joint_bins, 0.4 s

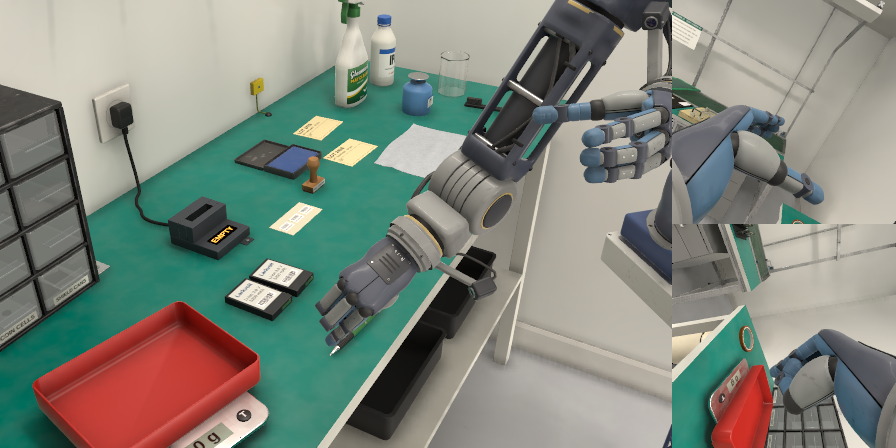R joints -15 34 -7 115 -16 -33 -19, 791 -15 163, 55 -16 -82, 68 66 32, 0, tips 17 37 68, 14 40 105, 5 36 63, -8 34 56. L joints -19 -3 13 143 64 -74 44, 618 75 425, 99 -14 -8, -15 -97 -19, 81, tips 13 10 103, 18 -89 104, 3 -89 105, -11 -90 102. Torso joints 580. Camera 948 533 669, -23 -81 -54, -96 27 1

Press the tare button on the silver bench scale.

127 126 128 130 129 128 127 0 128 128 128 128 128 128 128 128 128 128 128 128 128 128 128 128 128 128 128 255 128 128 128 128 128 128 128 128 128 128 128 128 128
